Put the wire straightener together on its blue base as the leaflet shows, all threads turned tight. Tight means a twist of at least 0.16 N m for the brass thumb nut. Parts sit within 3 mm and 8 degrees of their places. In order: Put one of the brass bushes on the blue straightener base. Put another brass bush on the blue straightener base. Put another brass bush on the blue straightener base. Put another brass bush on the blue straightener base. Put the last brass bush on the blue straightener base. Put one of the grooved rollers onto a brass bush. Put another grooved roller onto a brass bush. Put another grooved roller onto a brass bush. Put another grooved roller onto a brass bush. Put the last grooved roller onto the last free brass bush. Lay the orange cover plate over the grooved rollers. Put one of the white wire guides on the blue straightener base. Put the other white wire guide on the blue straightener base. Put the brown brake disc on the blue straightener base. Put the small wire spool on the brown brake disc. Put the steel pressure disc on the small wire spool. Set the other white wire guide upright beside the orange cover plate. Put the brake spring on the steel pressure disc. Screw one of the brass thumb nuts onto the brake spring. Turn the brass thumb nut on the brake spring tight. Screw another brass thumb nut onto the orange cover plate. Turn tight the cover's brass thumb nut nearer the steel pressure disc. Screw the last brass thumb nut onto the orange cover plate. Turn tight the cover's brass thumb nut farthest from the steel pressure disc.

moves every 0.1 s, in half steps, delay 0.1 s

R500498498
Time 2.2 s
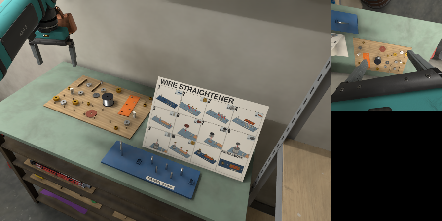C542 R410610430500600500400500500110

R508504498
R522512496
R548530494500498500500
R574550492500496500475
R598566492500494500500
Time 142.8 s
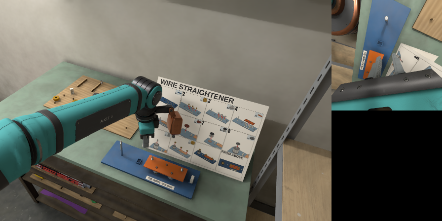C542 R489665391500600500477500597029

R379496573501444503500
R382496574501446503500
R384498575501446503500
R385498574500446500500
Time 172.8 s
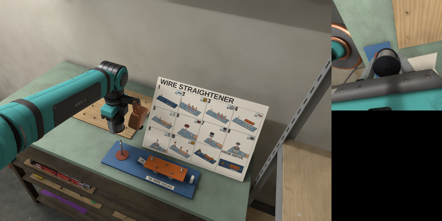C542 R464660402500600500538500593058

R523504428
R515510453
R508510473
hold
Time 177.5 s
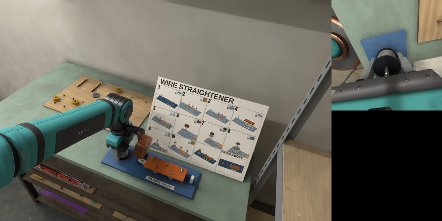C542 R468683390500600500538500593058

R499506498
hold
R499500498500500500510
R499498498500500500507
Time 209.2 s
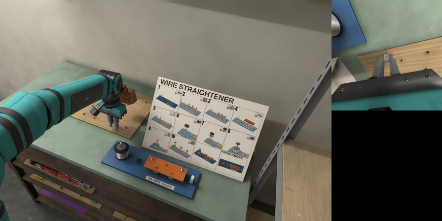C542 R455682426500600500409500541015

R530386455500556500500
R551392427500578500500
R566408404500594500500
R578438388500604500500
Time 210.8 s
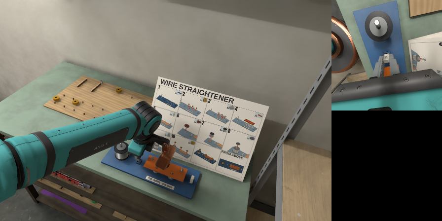C542 R486678383491599513538492592015

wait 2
R499498498
R499502498
R499506498
R499508498
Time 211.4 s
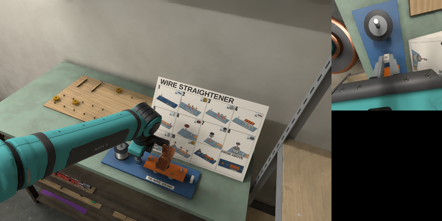C542 R486679383491599513538491592015

R499508498
R500504496
R502502493
R500500494494500496500
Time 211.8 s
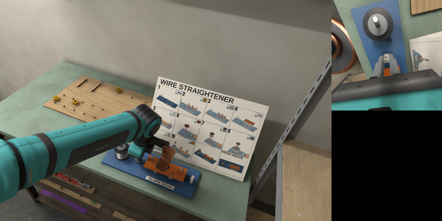C542 R486680383491599513538491592015

R499500496486500490500
R497502499479500484500
R496504501477500483500
R498506501482500487500
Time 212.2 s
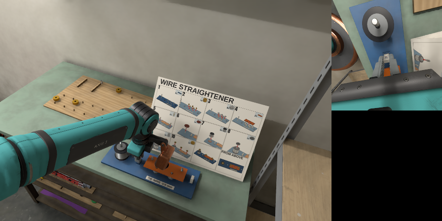C542 R486680383496600506538496593015

R498508501
R498506501
R497504499
R497502499499500498500
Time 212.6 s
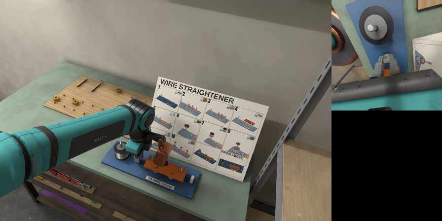C542 R486682383499600500538500593015

hold
hold
hold
R499500498500500500510
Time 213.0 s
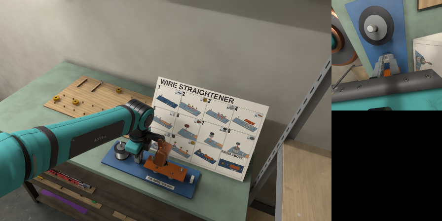C542 R486682383500600500538500593015

R499500498500500500508
hold
hold
R498480501
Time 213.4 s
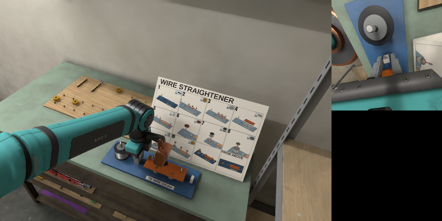C542 R486682383500600500538500593023

R496454502
R489422515
R477402539
R464400571
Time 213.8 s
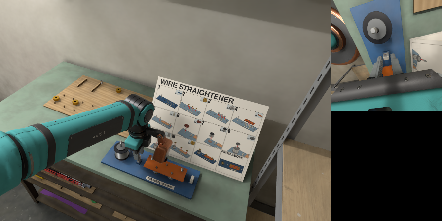C542 R485676384500600500538500593023

R448418601
R437444621500500500503
R432468634
R428486640
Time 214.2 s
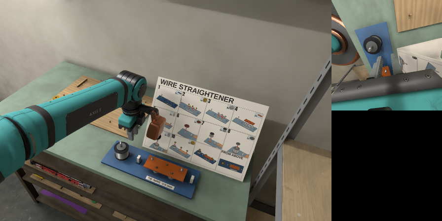C542 R478664399501600500538500593026

R427494643
R427498643
R427500643
R430502639501484502500
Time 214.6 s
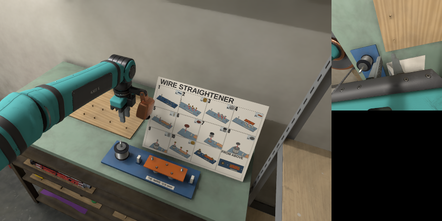C542 R468663421501600499538500593026

R432502630501456502503
R439502617501426502500
R446502603501404502500
R453502591502392502500
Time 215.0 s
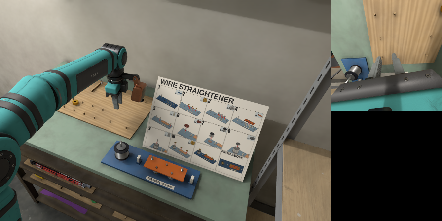C542 R458663440500600499516501599029

R457502582502384502500
R462500576502382502500
R462498572502382500500
R463500567502382501500
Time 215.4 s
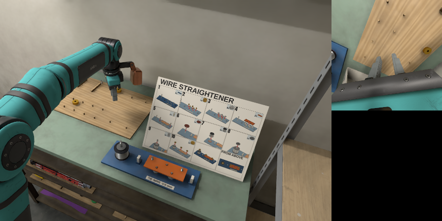C542 R452663453500600499457501590029

R465500563502382501500
R467500563502382501500
R468500561500382500500
R468500561500382500500
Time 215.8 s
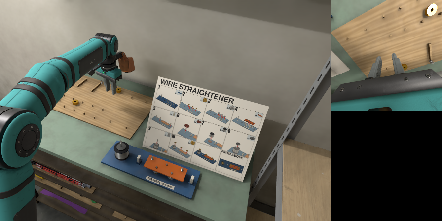C542 R446664464500600500412500548029

R468498560500382500500
R468498560501382502500
R470498559502382502500
R471498558502382502500
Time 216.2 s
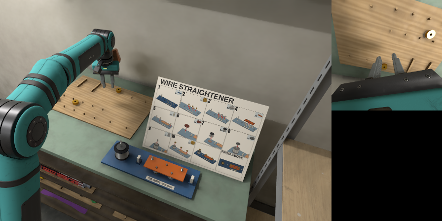C542 R442664473500600499401500487029

R469498559502382500500
R469500559500382500500
R469498558500382500500
R469500560500382500500
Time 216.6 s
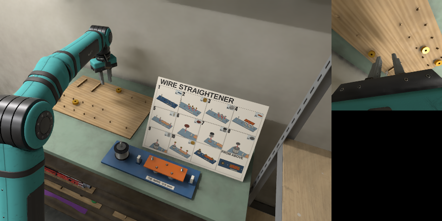C542 R437664482500600500427500431029

R468500561500382500500
R468502561500382500500
R467504563500382500500
R467508563500382500500
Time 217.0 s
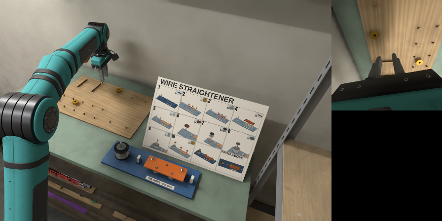C542 R433664492500600500482500402029

R467514566500382502500
R467522566500382502500
R466532566500382500500
R468544563500384500500
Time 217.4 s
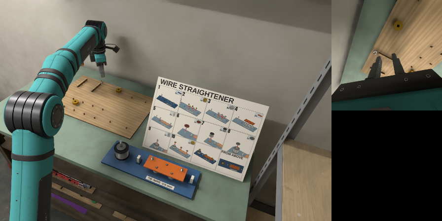C542 R428667502500600500543500410029

R472558553500390500500
R479562539500408500500
R486556524500434500500
R493540510500460500500
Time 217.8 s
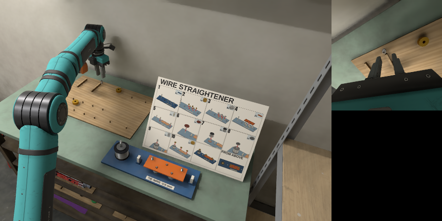C542 R424676510500600500584500446029

R498522504
hold
R499502498502496499500
R499498498
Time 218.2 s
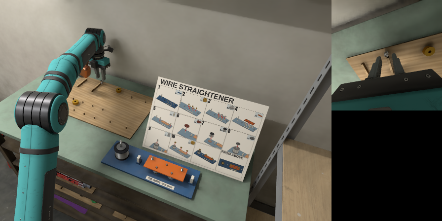C542 R423680511500600500590500457029

hold
R499496498500500500500
R500506500
R501522502
R501534502
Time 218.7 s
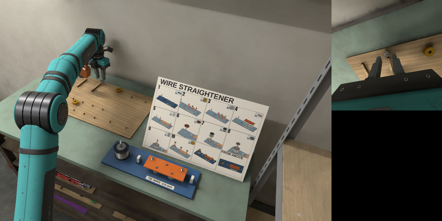C542 R423680511500600500591500458029

R501536502
R500526500
R499514498
hold
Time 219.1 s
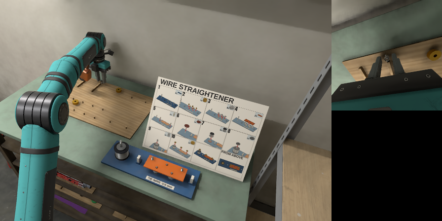C542 R423685512500600500591500458029

hold
hold
R499498498500500500478
hold
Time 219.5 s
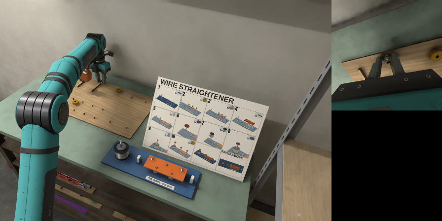C542 R423686512500600500591500458029

hold
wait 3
R504476489
R510454473
R522436439500504500500
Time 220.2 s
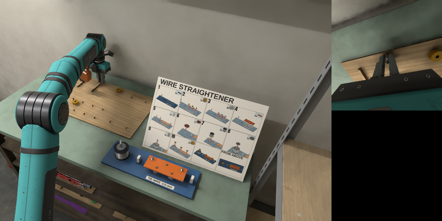C542 R423686512500600500591500458013

R533434405500506500500
R544442378500510500500
R551452362500510500500
R553460355500512500500
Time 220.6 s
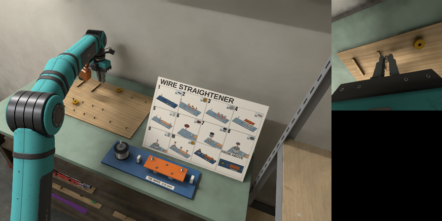C542 R427677501500600500590500456013

R554466353500512500500
R554468351500514500500
R554470351500514500500
R555472351500514500500
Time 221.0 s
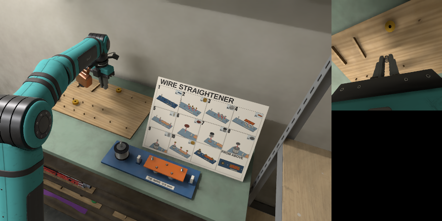C542 R436672479500600501586500450013

R555472350497514499500
R555472350497516499500
R553470351497516499500
R553470350500516500500
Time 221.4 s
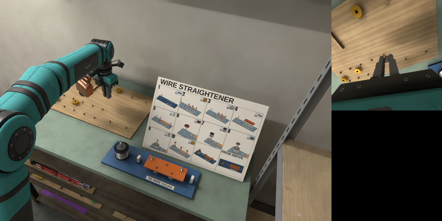C542 R444668456500600500582500443013

R553470351500516500500
R553472350500514500500
R554472351499514498500
R554472351499514498500
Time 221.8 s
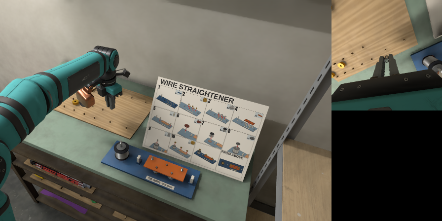C542 R452664434499600501577501437013

R552472351499514498500
R554476352499512498500
R552480358499510499500
R546490371497508500500
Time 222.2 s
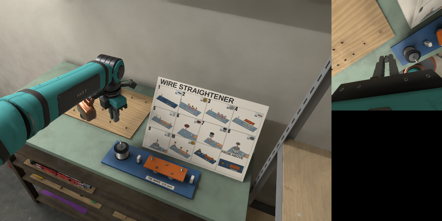C542 R461660411500600501573501431013

R539500390497508500500
R528510420
R518516448
R508514472
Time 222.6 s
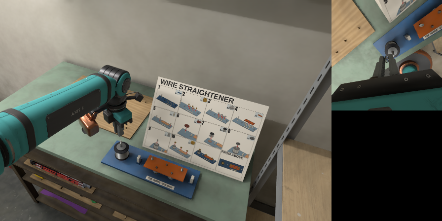C542 R467659394500600500570500429013

hold
hold
R500500497
hold
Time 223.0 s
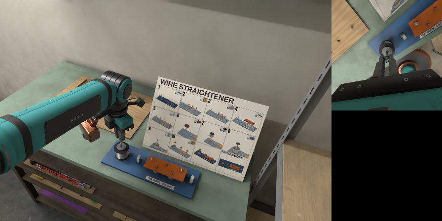C542 R468662390500600499570500428013

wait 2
R500500497
R500504497
R500508497
R499510499
R499510499
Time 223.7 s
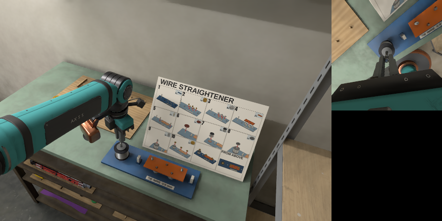C542 R469662390500600500570500428013

R499510499
R499512499
R499512499
R499512499
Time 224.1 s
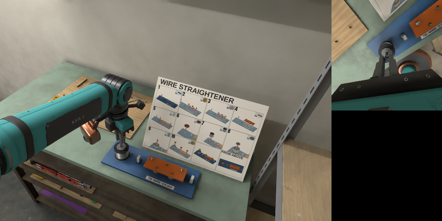C542 R469664390500600500570500428013

R499512499
R499512499
R499512499
R500512497
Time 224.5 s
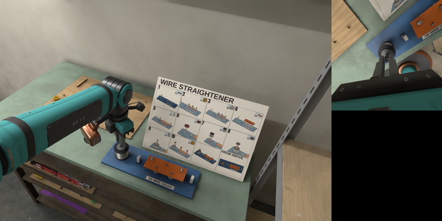C542 R469667390500600499570500428013

R500512497
R500510497
R499510499
R499510499
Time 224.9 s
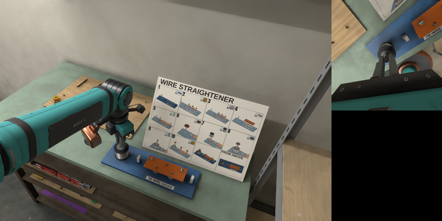C542 R469669390500600499570500428013

R499510499
R499508499
R499506499
hold
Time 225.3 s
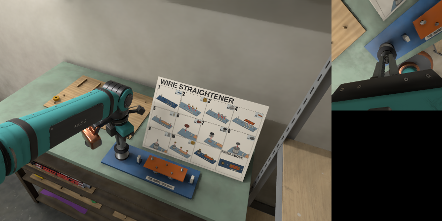C542 R469671390500600499570500428013

R499500499501500499510
R499498499501500499508
hold
hold
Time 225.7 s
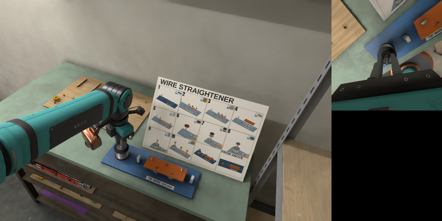C542 R469671390500600500570500428021

R500498497
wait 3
R499472499
R499446501
R496428513
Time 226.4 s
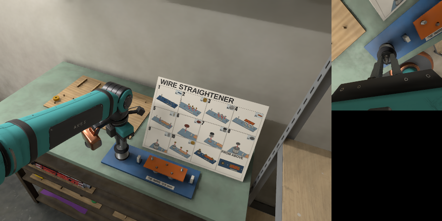C542 R469671390500600500570500428021

R492428534
R486450570500498500500
R479470605499496501508
R475492632
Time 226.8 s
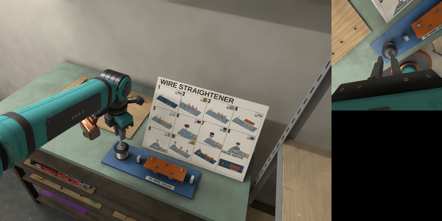C542 R468661395501600500570500428021

R472508646501494501507
R469518650501494501500
R470522651503492500508
R469524651503492500500
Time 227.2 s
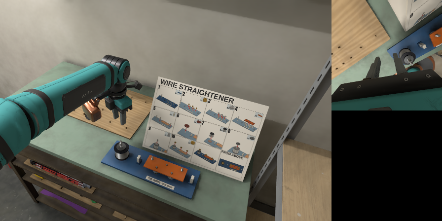C542 R464661415500600499571500430036

R470524651501492499500
R470524652500490500500
R470526653501490501500
R471526653501490501500
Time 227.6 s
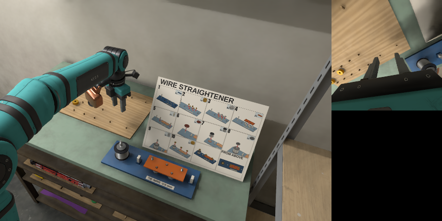C542 R460664439500600499574499433044

R470526651503492500500
R468526651502492499500
R469528651502492499500
R468530647
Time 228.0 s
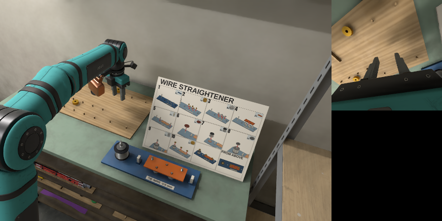C542 R455669462500600499578500437044

R473534642503494500500
R475536624501494502500
R480538602
R486538571
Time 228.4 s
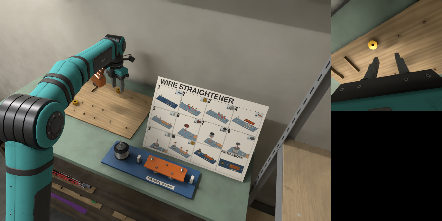C542 R451674484500600499580500439044

R489532546
R492522523
hold
hold
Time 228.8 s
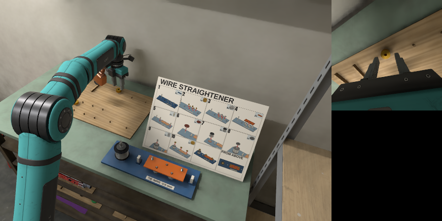C542 R449680494500600499580500440044

hold
hold
hold
R500514497
R500528497
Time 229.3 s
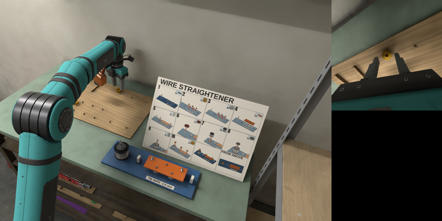C542 R449680494500600500580500440044

R500536497
R499530498
R499518498
R499508498
